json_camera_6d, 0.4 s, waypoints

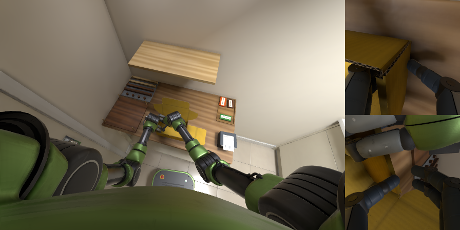R -98 36 988, -66 -11 74, -56 -59 -58, 17, tips 0 -13 142, 12 21 147, -12 22 147. L -117 127 1024, 34 46 82, -91 -8 42, 7, tips 0 14 144, 12 -10 146, -12 -10 146. Base. Head 8 61. Camera 982, 0 -48 -87
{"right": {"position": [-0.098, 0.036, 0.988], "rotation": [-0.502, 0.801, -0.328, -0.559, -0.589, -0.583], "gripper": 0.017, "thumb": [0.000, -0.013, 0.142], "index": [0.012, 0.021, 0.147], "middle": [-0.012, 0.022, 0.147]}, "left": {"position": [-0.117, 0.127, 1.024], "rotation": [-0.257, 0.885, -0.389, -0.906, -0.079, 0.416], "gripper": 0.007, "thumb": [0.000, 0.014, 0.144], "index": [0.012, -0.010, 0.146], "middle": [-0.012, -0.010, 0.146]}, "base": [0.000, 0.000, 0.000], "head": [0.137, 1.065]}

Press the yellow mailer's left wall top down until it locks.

{"right": {"position": [-0.096, 0.049, 1.001], "rotation": [-0.500, 0.799, -0.334, -0.569, -0.594, -0.569], "gripper": 0.059, "thumb": [0.000, -0.055, 0.147], "index": [0.012, 0.021, 0.147], "middle": [-0.012, 0.022, 0.147]}, "left": {"position": [-0.114, 0.121, 1.019], "rotation": [-0.256, 0.885, -0.389, -0.906, -0.079, 0.416], "gripper": 0.019, "thumb": [0.000, 0.021, 0.145], "index": [0.012, -0.018, 0.146], "middle": [-0.012, -0.018, 0.146]}, "base": [0.000, 0.000, 0.000], "head": [0.137, 1.065]}
